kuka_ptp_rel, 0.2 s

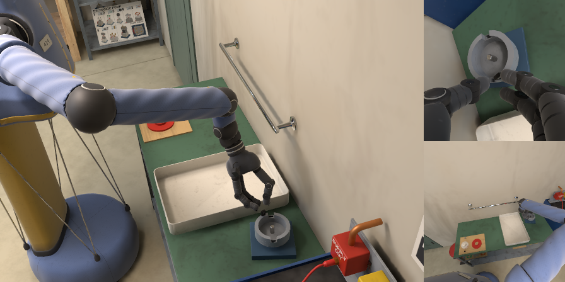R joints 100 50 -122 95 -67 -30 -28, 869 -538 133, 37 -42 -83, -86 19 -47, 15, tips 0 -19 176, 15 18 178, -15 19 178. Torso joints 729. Base. Camera 784 -1606 1281, -4 77 -64, 100 -1 -7

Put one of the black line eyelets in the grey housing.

PTP_REL {A1 -0.77, A2 3.13, A3 2.32, A4 0.50, A5 3.21, A6 2.00, A7 3.26}
GRIP(13.1)
SET_thumb({thumb_x 0.0, thumb_y -3.2, thumb_z 1.0})
SET_index({index_x 0.0, index_y 1.1, index_z 1.8})
SET_middle({middle_x 0.0, middle_y 0.7, middle_z 1.3})
